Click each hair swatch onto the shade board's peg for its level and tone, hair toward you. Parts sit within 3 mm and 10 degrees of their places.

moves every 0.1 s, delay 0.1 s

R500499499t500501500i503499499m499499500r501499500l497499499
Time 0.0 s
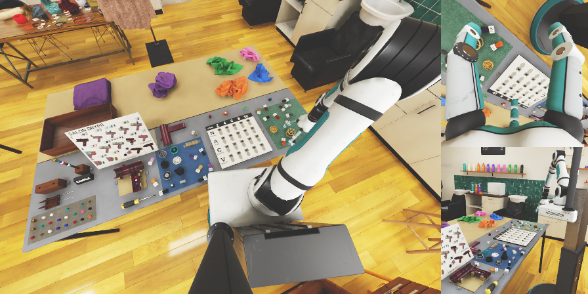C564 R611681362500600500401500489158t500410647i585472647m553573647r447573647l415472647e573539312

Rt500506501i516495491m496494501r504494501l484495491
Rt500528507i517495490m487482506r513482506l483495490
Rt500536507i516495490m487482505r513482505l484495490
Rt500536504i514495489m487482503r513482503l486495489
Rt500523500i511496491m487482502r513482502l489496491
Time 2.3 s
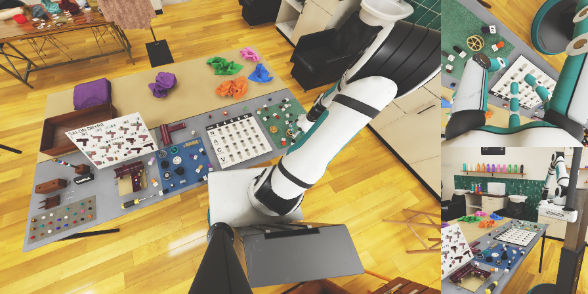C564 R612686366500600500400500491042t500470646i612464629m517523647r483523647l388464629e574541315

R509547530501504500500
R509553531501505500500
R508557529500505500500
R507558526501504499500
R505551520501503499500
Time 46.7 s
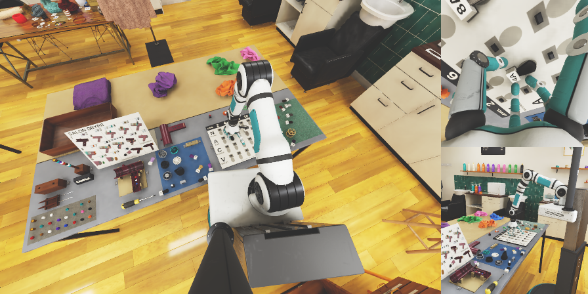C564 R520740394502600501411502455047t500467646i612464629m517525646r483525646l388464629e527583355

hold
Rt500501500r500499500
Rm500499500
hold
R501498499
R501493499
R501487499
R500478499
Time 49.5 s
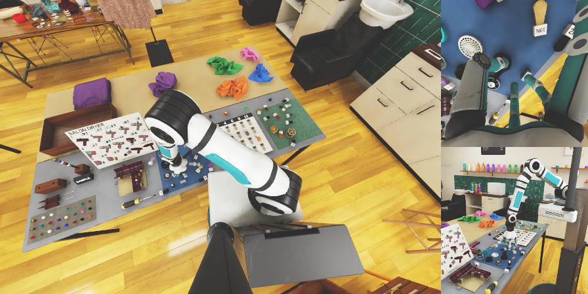C564 R438726319500600501496501400042t500469647i612464629m516523646r484523646l388463629e474568303

R453499457499483500500
R453500457499483501500
R455500458499483501500
R463505465500486501500
R472510474500489501500
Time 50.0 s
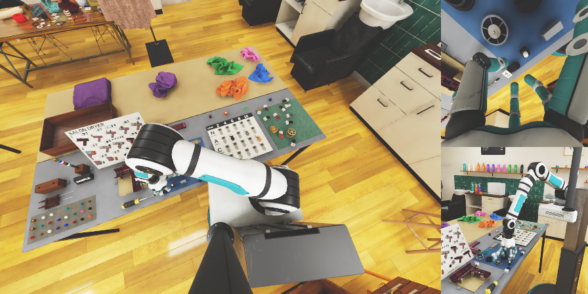C564 R412726296501600500529500404042t500469647i612464629m516523646r484523646l388463629e465576287

R484513485
R494512493499498500500
R499507499
R501501500500499501500
hold
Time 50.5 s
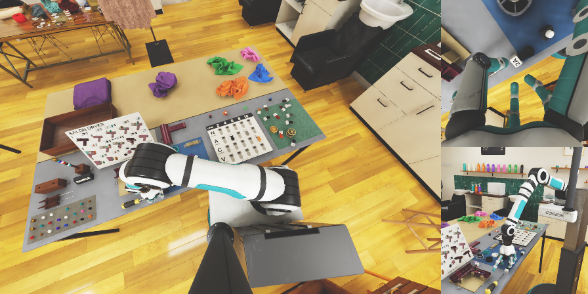C564 R404732288501600500539500408042t500469647i612464629m516523646r484523646l388463629e461584282

hold
hold
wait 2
R501499501
R500499501
hold
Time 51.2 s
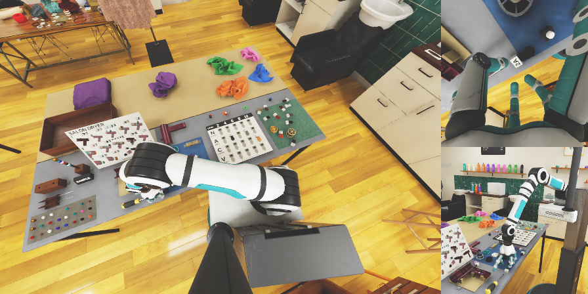C564 R404732288500600500540500408042t500469647i612464629m516523646r484523646l388463629e461584282

hold
hold
R505508501
R508516502
R507520502
R504519501
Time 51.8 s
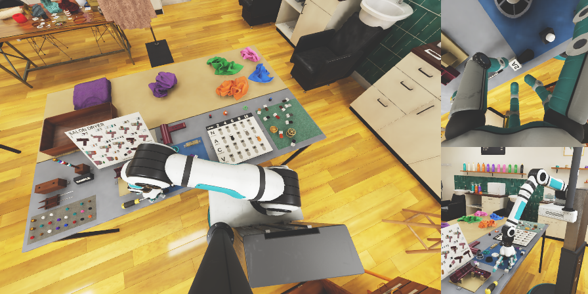C564 R405735289500600500540500408042t500469647i612464629m516523646r484523646l388463629e460586283

R503515501
R502511500
R501506500
R501503500
hold
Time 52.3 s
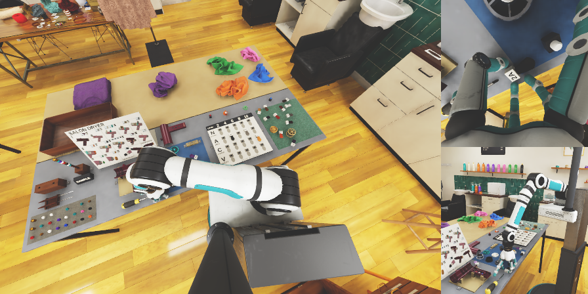C564 R406743289500600500540500408042t500469647i612464629m516523646r484523646l388463629e459593283

hold
hold
Rt500513503m495492501r505492501
Rt500519498m492489497r508488497
Rt500522495m491488495r509488495
Rt500527487m490486493r511486492
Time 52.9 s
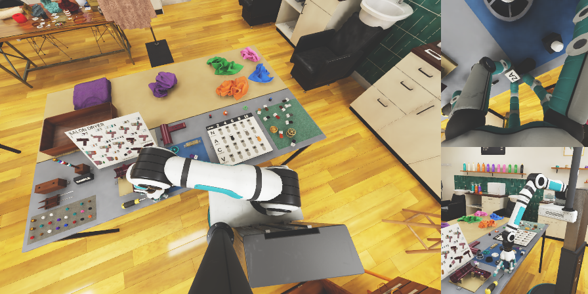C564 R406744289500600500540500408028t500479649i612464629m513518647r487518647l388463629e459593283

Rt500527486m490486491r511484490
Rm490484490
Rt500523487m490483489r510481489
hold
hold
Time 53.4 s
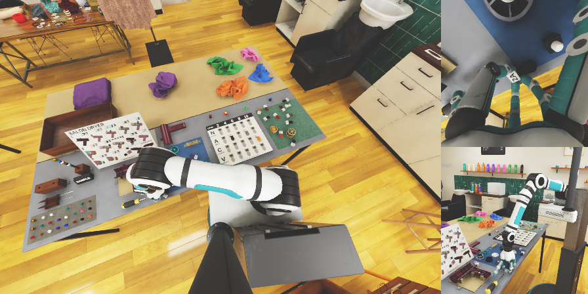C564 R406744289500600500540500408023t500484648i612464629m510517646r488519647l388463629e459593283

R501493500r510482488
R501486500
R501477500
R503470501
R510466509500504500500
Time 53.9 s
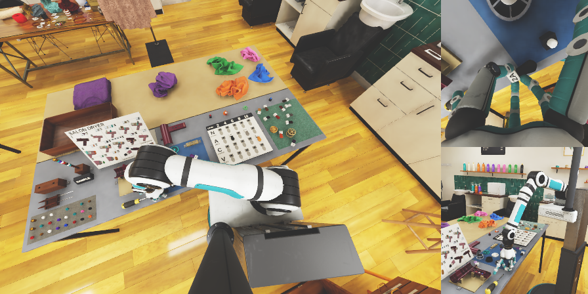C564 R406738289500600500540500408023t500484648i612464629m510517646r488519647l388463629e460588283

R521468520500509500500
R533479532500514500500
R542491541500518499500
R546499545500519499500
R546500545500519500500
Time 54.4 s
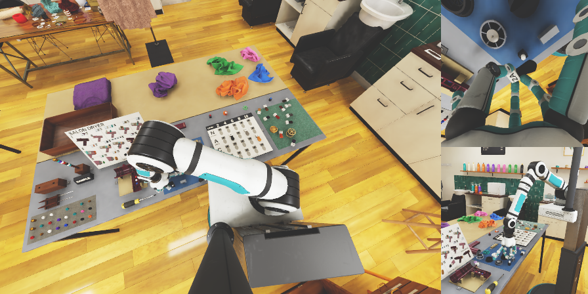C564 R419726302500600500521500402023t500484648i612464629m510517646r488519646l388463629e467573291

R547500544500520500500
R547499544501520499500
R547499544501519499500
R546499545501519499500
R546499544500520499500
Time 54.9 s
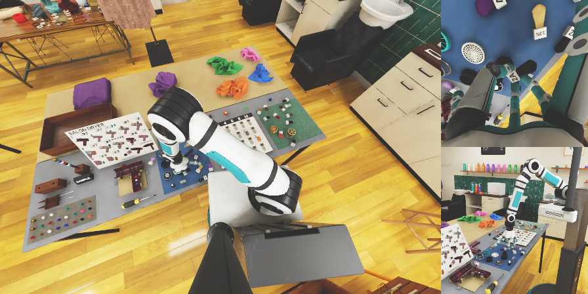C564 R443726327500600500484500401023t500484648i612463629m510517646r488519646l388463629e477568309

R546499544500519500500
R546499544501519500500
R547499544501520499500
R546499544501520499500
R546499544501519499500
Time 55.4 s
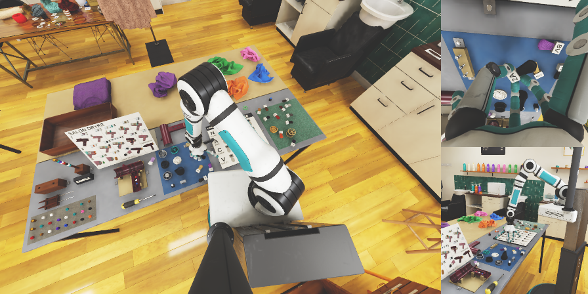C564 R468726351501600500449500414023t500484648i612464629m510517646r488519646l388463629e491566327

R546499544500519499500
R546499544500519500500
R546499544501519500500
R545500542501519499500
R538503536501517499500
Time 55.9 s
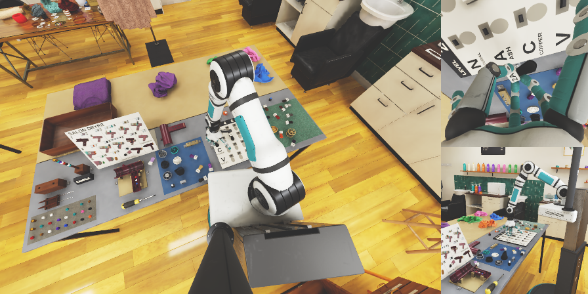C564 R492726375501600499422500438023t500484648i612464629m510517646r488519646l388463629e509568342

R530506528500513499500
R518509517500507499500
R509509508501503500500
R504505502501501500500
hold
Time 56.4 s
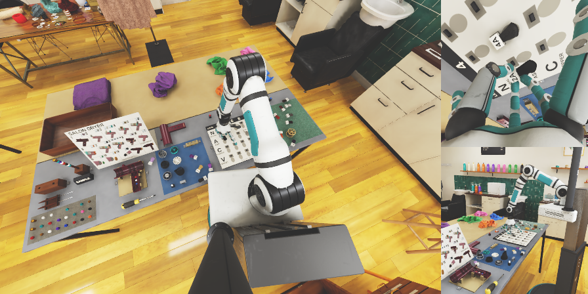C564 R506730388501600499411501455023t500484648i612464629m510517646r488519646l388463629e518574349

R500499499
hold
hold
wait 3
R501499498
hold
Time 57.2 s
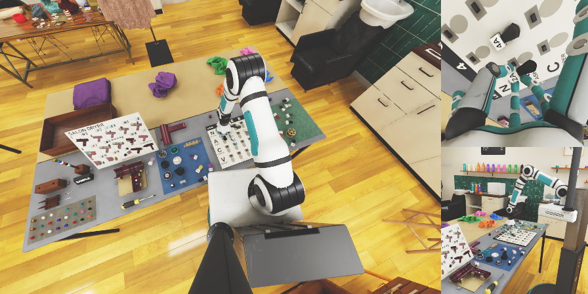C564 R506730389502600500411501455023t500484648i612464629m510517646r488519646l388463629e518575349

hold
hold
R501507499500500499500
R500514499500499497500
R500517499499499497500
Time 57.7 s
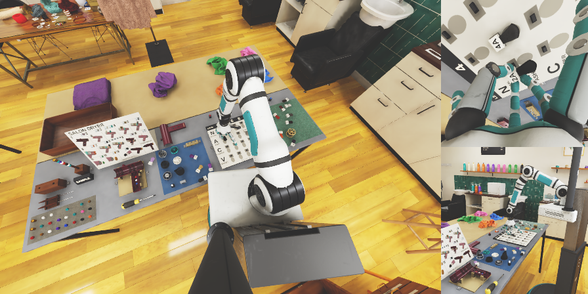C564 R506733388503600499411502455023t500484648i612463629m510517646r488519646l388463629e518575349

R501514500
R502510499
R501506499
R501504499
R501505499
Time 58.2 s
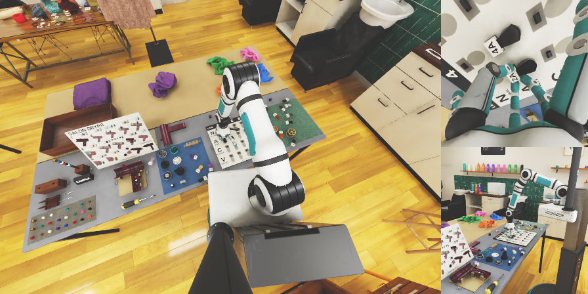C564 R506739388505600499411504454023t500484648i612464629m510517646r488519646l388463629e516582351

R501507499
R501510499
R502512499
R502515499
R502514498
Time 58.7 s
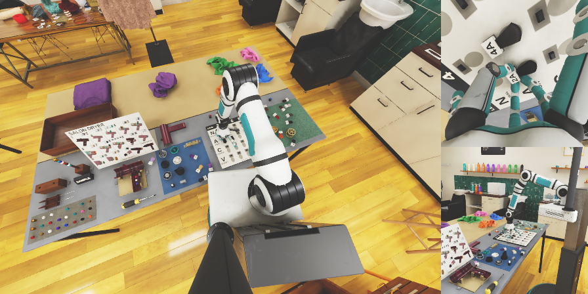C564 R505741390505600499411504454022t500484648i612464629m510517645r489518645l388463629e516585353

R502513498
R502508498
R502501498
R502498498
R502496499
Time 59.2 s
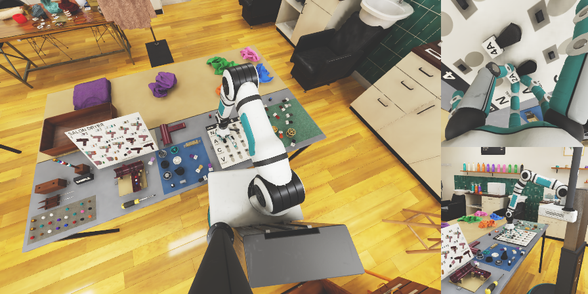C564 R505741389505600499411504454022t500484648i612464629m510517645r488519646l388463629e516584352

hold
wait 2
Rt500495497m505507499r494508500
Rt500488498r495507499
Rt500488498m506507499r495508499
Rt500486497m507508500r496505500
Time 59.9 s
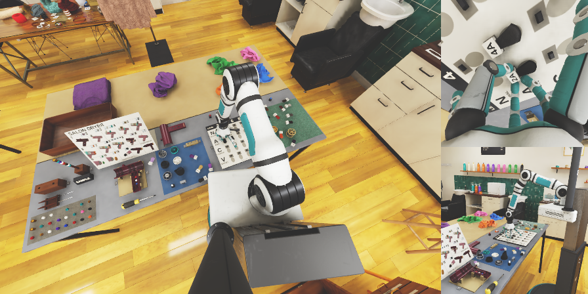C564 R506740388505600499411504454031t500481646i612464629m512520644r485523646l388463629e516583352

Rt500490500m503502501r499500501
Rt500496501m501499502r500497501
Rt500500502
Rt500503501
hold
